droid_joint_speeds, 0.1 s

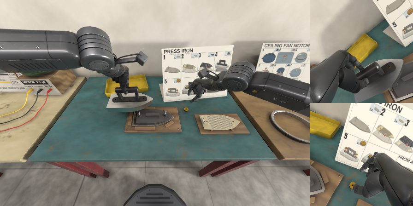R joints 104 58 -90 111 -109 58 -118, 549 -183 112, -2 29 -96, 100 5 0, 23, tips 15 20 124, 15 73 125, 6 44 74, -10 40 66, -21 39 60. L joints 133 38 -109 113 79 -74 79, 519 123 189, -1 1 -100, -100 -4 1, 11, tips 16 -28 124, 16 -65 125, 7 -45 63, -10 -43 56, -22 -42 51. Torso joints 178. Base. Head 0 37. Camera 166 -1 478, 68 0 -73, 0 -100 0

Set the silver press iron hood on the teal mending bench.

[0.00, 0.00, 0.00, 0.00, 0.00, 0.00, 0.00, 0.76, 0.000, 0.000, 0.000, 0.000, 0.000, 0.000, 0.000, 0.000, 0.000, 0.000, 0.000, 0.000, 0.000, 0.000, 0.000, -0.05, 0.48, -0.02, -0.12, -0.03, 0.07, -0.61, 1.00, 0.000, 0.000, 0.000, 0.000, 0.000, 0.000, 0.000, 0.000, 0.000, 0.000, 0.000, 0.000, 0.000, 0.000, 0.000, 0.000, 0.000, 0.000, 0.00, 0.00, 0.00]
